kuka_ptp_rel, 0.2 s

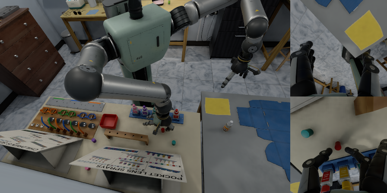R joints 115 19 -130 119 -53 8 -32, 424 -102 807, -2 -2 -100, -80 -60 3, 32, tips 0 -26 145, 23 102 130, 0 24 146, -23 102 129. L joints 138 68 -141 121 -77 11 -131, 418 393 890, -1 0 -100, 4 -100 0, 126, tips 0 76 145, 23 -74 147, 0 -74 147, -23 -74 147. Torso joints 649. Base. Camera 717 -275 1557, -57 21 -79, 48 87 -12

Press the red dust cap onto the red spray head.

R: PTP_REL {A1 -1.39, A2 -0.34, A3 -0.55, A4 -0.85, A5 0.43, A6 -1.09, A7 -0.50}
R: GRIP(32.4)
